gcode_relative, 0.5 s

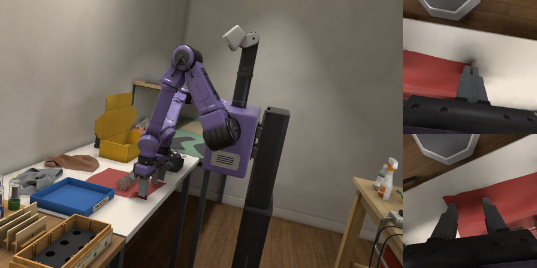R 332 48 29, 0 0 -100, 20 98 0, 46. L 334 208 25, 0 0 -100, 3 100 0, 2. Base. Camera -79 1309 554, 19 -96 -22, -96 -23 17

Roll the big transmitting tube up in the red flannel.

T1 G91 G1 X-3.2 Y-2.8 Z-13.2 A0.0 B0.0 C3.3 S45.9
T2 G91 G1 X0.0 Y0.0 Z0.0 A0.0 B0.0 C0.0 S2.6
